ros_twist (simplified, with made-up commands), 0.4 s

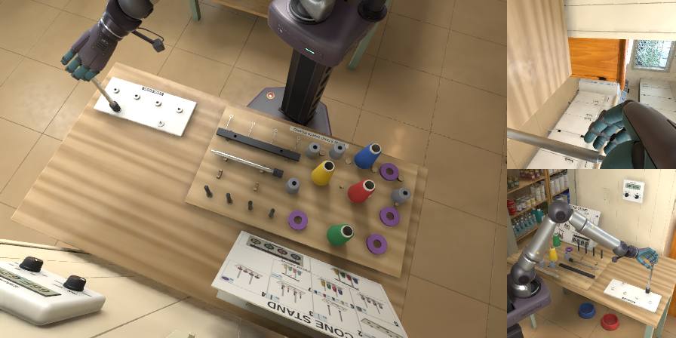R 656 -301 232, 34 -69 -63, 90 44 1, 33, tips 15 23 124, 21 71 125, 4 71 125, -12 71 121, -28 73 109. Base. Camera 764 361 871, -27 -20 -94, -65 76 2

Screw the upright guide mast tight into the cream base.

twist: {linear: {x: 0.002, y: -0.001, z: 0.012}, angular: {x: 0.41, y: 0.13, z: -0.55}}
gripper: {position: 0.033}
thumb: {thumb_x: 0.000, thumb_y: 0.000, thumb_z: 0.000}
index: {index_x: 0.000, index_y: 0.000, index_z: 0.000}
middle: {middle_x: 0.000, middle_y: 0.000, middle_z: 0.000}
ring: {ring_x: 0.000, ring_y: 0.000, ring_z: 0.000}
little: {little_x: 0.000, little_y: 0.000, little_z: 0.000}
cmd_vel: {linear: {x: 0.000, y: 0.000}, angular: {z: 0.000}}
